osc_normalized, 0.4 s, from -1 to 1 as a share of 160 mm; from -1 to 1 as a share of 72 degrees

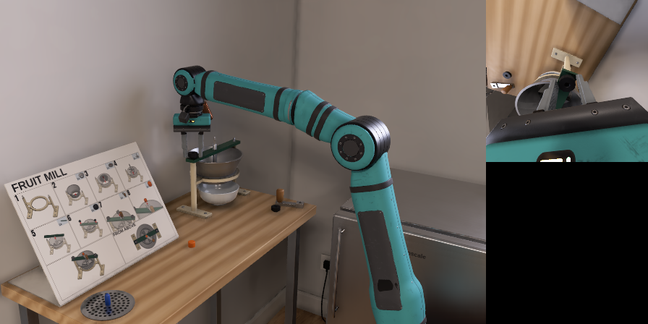R 698 -317 202, 0 0 -100, 98 19 0, 36. Camera 319 1207 689, 14 -94 -31, -99 -15 1

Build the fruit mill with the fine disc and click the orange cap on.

[-0.001, 0.001, 0.002, 0.002, -0.004, -0.277, 0.61]
